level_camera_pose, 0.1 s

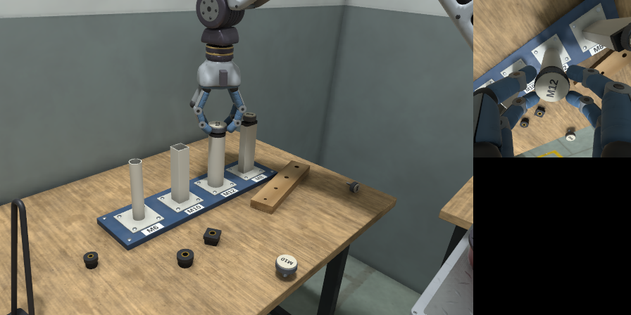R -26 325 838, 1 100 0, 97 -1 25, 35, tips 19 -26 146, 18 25 146, -18 26 146, -18 -25 146. Base. Camera 1261, 2 44 90, 100 -6 0
R494581460501600500597499525035t500500500i500500500m500500500r500500500 B500500500

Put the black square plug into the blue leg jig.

R494579460501600500597499525036i500501500
